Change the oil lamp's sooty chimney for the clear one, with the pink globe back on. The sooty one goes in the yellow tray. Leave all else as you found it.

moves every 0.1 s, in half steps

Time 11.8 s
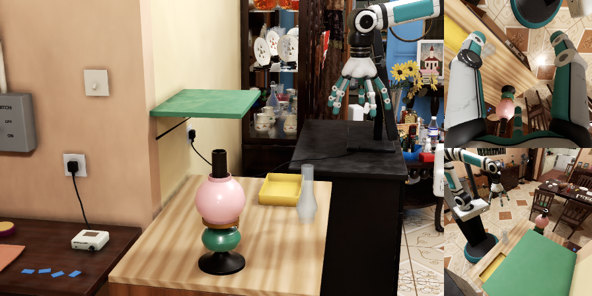C516 R603595671500600500466500406158t500410647i585472647m553573647r447573647l415472647e704524686

R501498502
R501494502
R501486502e500486500
R504472502e500470500
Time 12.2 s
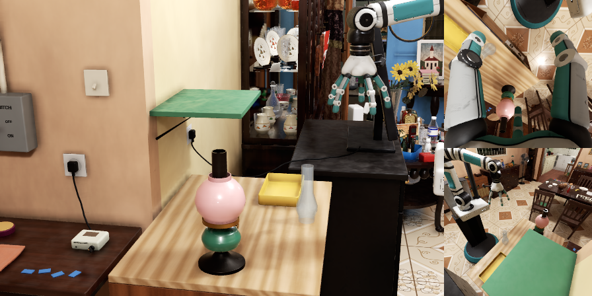C516 R603594671500600500466500406158t500410647i585472647m553573647r447573647l415472647e704523686

R504458502e500458500
R501448502e500456500
R501446502e500456500
R501450502e500458500
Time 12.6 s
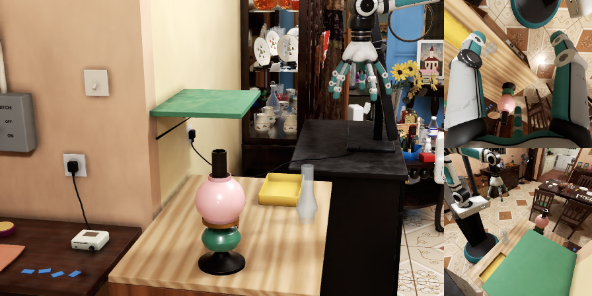C516 R603583671500600500466500406158t500410647i585472647m553573647r447573647l415472647e704514686

R502456503e500458500
R504456502e500458500
R503458501e500458500
R501458502e500458500
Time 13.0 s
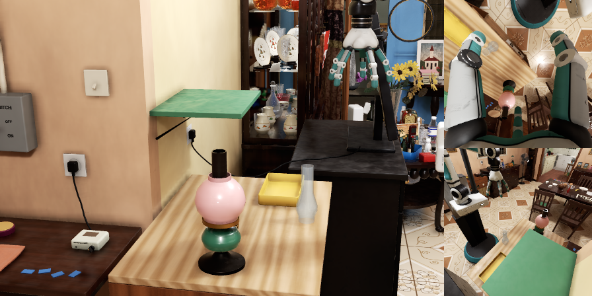C516 R603573671500600500466500406158t500410647i585472647m553573647r447573647l415472647e704505686

R501458502e500458500
R502458503e500458500
R502460503e500458500
R502460503e500458500
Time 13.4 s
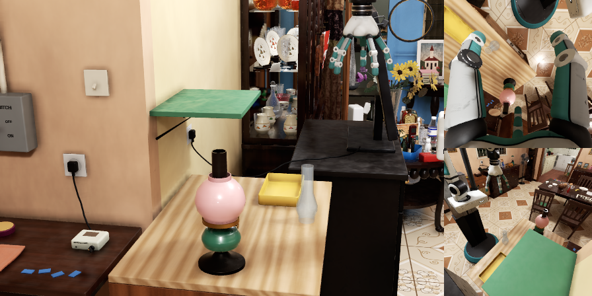C516 R603566671500600500466500406158t500410647i585472647m553573647r447573647l415472647e704496686

R503464501e500458500
R503476501e500466500
hold
hold
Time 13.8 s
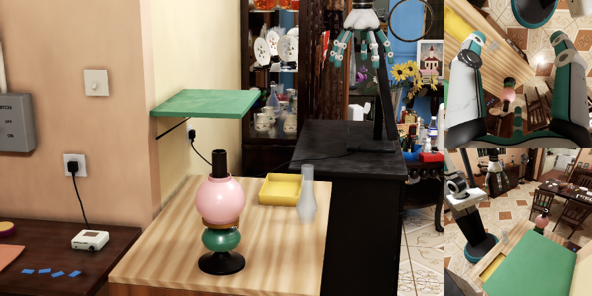C516 R603561671500600500466500406158t500410647i585472647m553573647r447573647l415472647e704489686

hold
hold
hold
B501501500
B504509500
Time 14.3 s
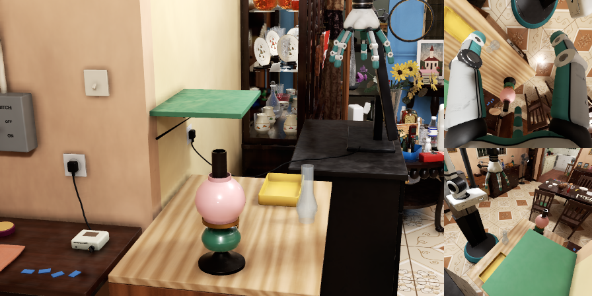C516 R603561671500600500466500406158t500410647i585472647m553573647r447573647l415472647e704490686

B508521500
B513534501
B518545501
B522552501
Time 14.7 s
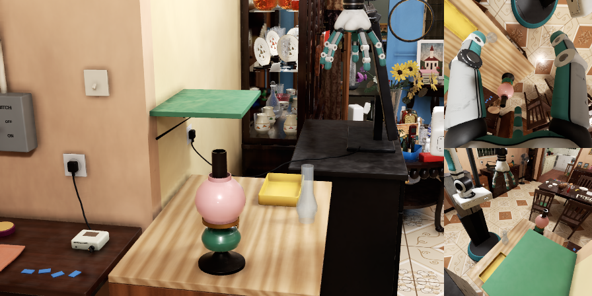C516 R592561658500600500466500406158t500410647i585472647m553573647r447573647l415472647e694490675

B523556501
B523557501
R502498503 B522555501
B520549501
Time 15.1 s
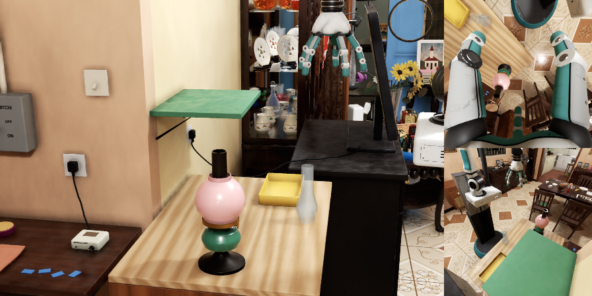C516 R574561638500600500466500406158t500410647i585472647m553573647r447573647l415472647e677490656

B516540501
B511528500
B506515500
hold
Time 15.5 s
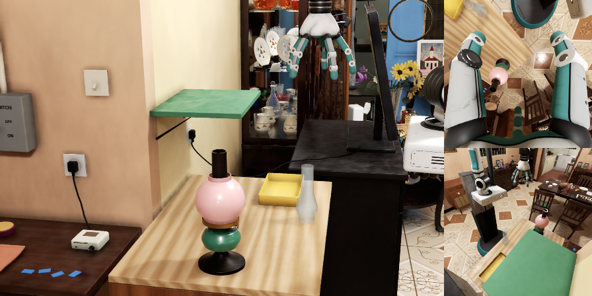C516 R567561630500600500466500406158t500410647i585472647m553573647r447573647l415472647e668490646

hold
hold
hold
hold
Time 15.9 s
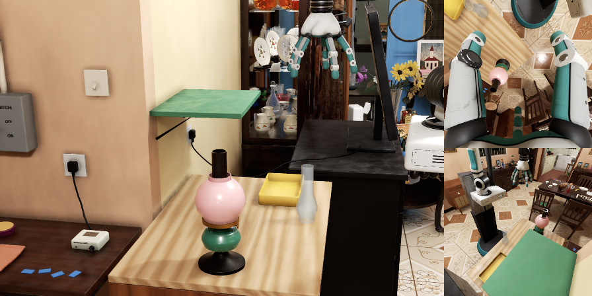C516 R567561630500600500466500406158t500410647i585472647m553573647r447573647l415472647e667490646

hold
hold
hold
hold
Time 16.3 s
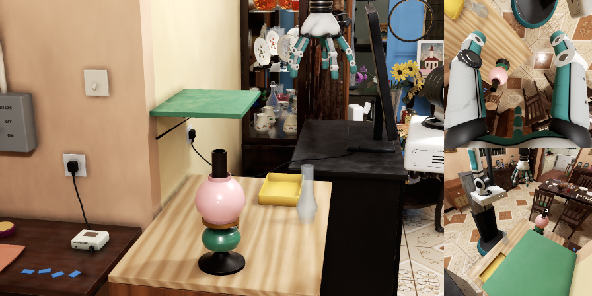C516 R567561630500600500466500406158t500410647i585472647m553573647r447573647l415472647e667490646

hold
R489508502t500503500i497501500m498497500r502497500l503501500
R475518502t500507500i493502500m496494500r504494500l507502500
R458528501t500510500i491503500m494492500r506492500l509503500
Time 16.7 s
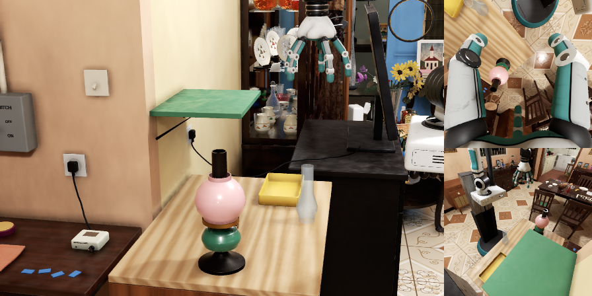C516 R563564630500600500466500406153t500415647i580474647m550568647r450568647l420474647e664490645

R443536501t500511500i490503500m494492500r506492500l510503500
R435544502t500509500i490503500m494492500r506492500l510503500
R427548502t500506500i490503500m494491500r506491500l510503500
R426550500t500505500i490504500m494491500r506491500l510504500
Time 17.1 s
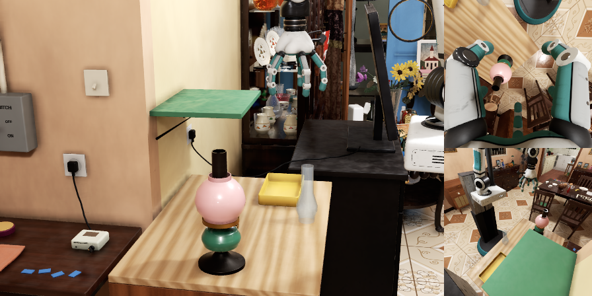C516 R548573629501600500466501406129t500426647i568478647m542558647r458558647l432478647e649490643

R426552500t500505500i490504500m494491500r506491500l510504500
R427550502t500506500i491503500m494492500r506492500l509503500
R427548502t500507500i496501500m497497500r503497500l504501500
R428548499t500508500i496501500m498497500r502497500l504501500
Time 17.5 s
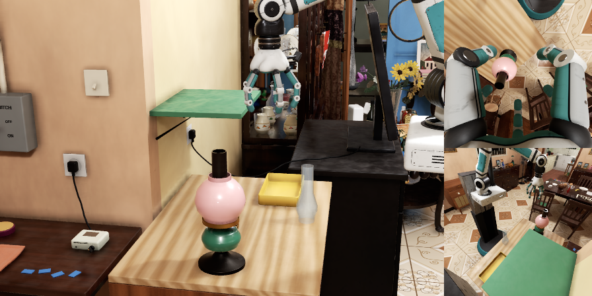C516 R532585629501600500466501406112t500434647i560481647m537550647r463550647l440481647e632495641

R428550499t500499500i496501500m498497500r502497500l504501500
R428550499t500507500i484505498m490486498r510486498l516505498
R429548501t500500499i499500500m499499500r501499500l501500500
R429548501t500504500
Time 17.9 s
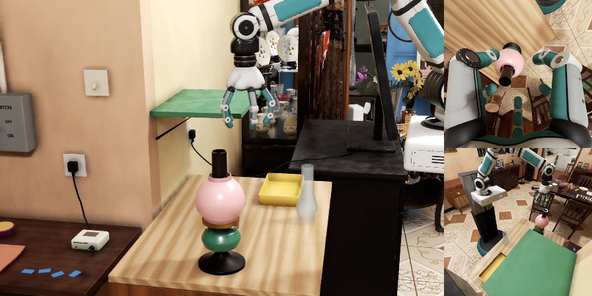C516 R518594629501600500466501406095t500438647i550484646m531542646r469542646l450484646e615504640

R428548499t500502499
R433546500t500502500
R441540500
R458530501
